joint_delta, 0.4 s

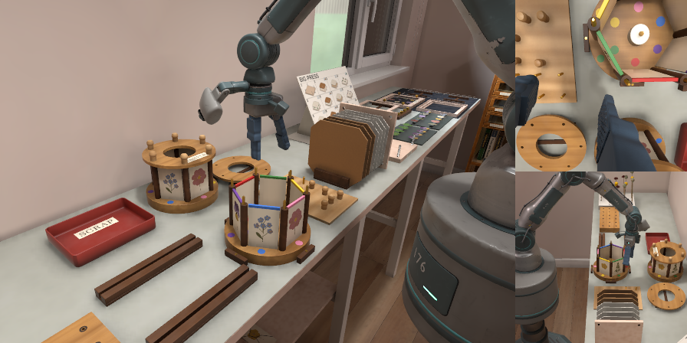R joints 35 34 104 0 43 26, 476 -308 168, -1 1 -100, 88 48 0, 72. Torso joints 225. Base. Camera 530 488 496, -6 -90 -43, -100 6 2

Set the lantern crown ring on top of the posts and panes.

R575586377497533656500 B500500500
